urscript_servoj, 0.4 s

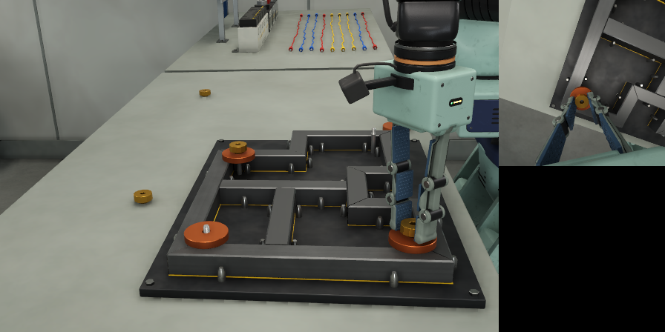R joints -50 42 29 87 -23 57 -130, 224 524 925, 0 0 -100, 59 -81 0, 28. Torso joints 349. Base. Camera 328 1170 1251, 13 -92 -37, -99 -12 -5
servoj([-0.8773, 0.7396, 0.5070, 1.5122, -0.4048, 0.9918, -2.2771])
rq_move(203)
set_torso([0.349])
set_base([0.000, 0.000, 0.0000])

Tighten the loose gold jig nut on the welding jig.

servoj([-1.0022, 0.7031, 0.3115, 1.5124, -0.2416, 0.9606, -1.4636])
rq_move(255)
set_base([0.000, 0.000, -0.0001])
